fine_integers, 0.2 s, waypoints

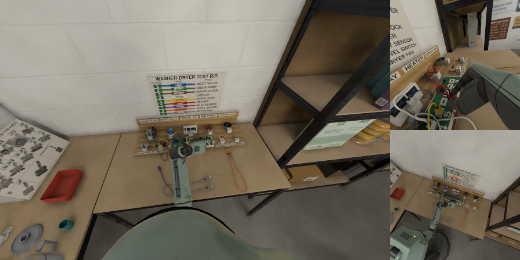R 651 -203 897, 68 -12 -72, -20 -98 -2, 2, tips 20 42 148, 21 72 149, 8 54 75, -13 52 67. Base. Head -17 46. Camera 107 -24 1627, 67 -20 -72, -29 -96 0
65051,-20309,89718,28498,-3074,11462,248,1996,4168,14805,2126,7218,14927,818,5435,7516,-1350,5217,6654,0,0,0,-2960,8001

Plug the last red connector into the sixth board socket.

66584,-20647,89722,28498,-3067,11458,0,2077,5097,14566,2220,6238,14647,812,5364,7538,-1348,5066,6766,5,1,-2,-2908,8093
